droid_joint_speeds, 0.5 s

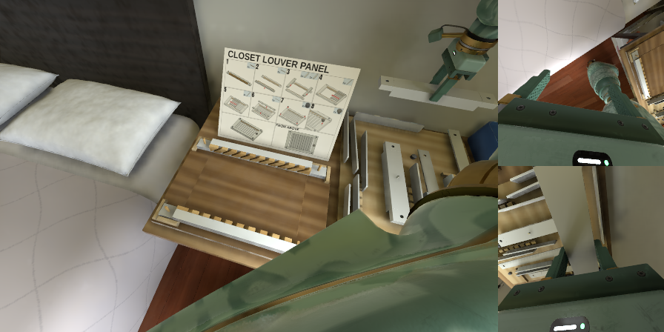R joints -50 105 21 41 149 -89 -62, 327 -756 1007, 0 0 -100, 70 -72 0, 48. L joints 117 -23 77 100 -64 -135 -32, 392 413 1248, 0 0 -100, 0 -100 0, 110. Torso joints 369. Base. Head -28 56. Camera 118 -34 1394, 49 -26 -83, -47 -88 0

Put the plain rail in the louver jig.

[0.50, -0.25, -0.14, 0.32, -0.42, -0.04, 0.20, 0.65, 0.00, 0.00, 0.00, 0.00, 0.00, 0.00, 0.00, 0.00, 0.000, 0.000, 0.000, 0.000, 0.00, 0.00]
